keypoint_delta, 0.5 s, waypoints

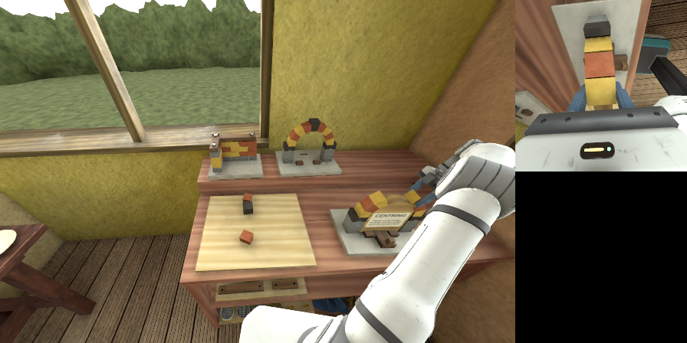R 611 528 479, -35 94 -1, 3 0 -100, 48. Base. Head 8 39. Camera 753, 0 63 77, 100 0 0

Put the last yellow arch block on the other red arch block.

R499502499500500518501500484 B500500500
